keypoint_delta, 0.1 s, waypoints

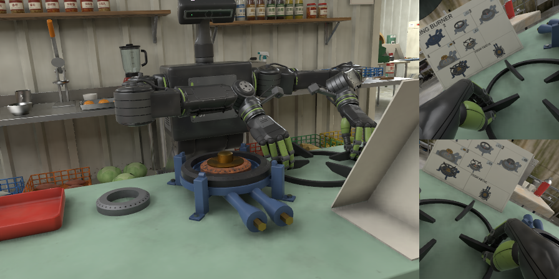R 175 298 866, 27 96 -6, 32 -15 -94, 2, tips 15 38 124, 25 55 126, 4 55 125, -10 43 56, -22 41 51. L 369 298 930, -16 96 -21, -31 15 94, 2, tips 15 -40 124, 22 -57 125, 3 -58 125, -12 -58 121, -28 -54 109. Base. Camera 325, -1 25 97, 100 5 0

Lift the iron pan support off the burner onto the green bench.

R500502500500499497497501506t501499500i501501500m501501500r500499500l501499501 L500500500501500496499502505t500502500i500499500m500499500r500499500l500501500 B500500500
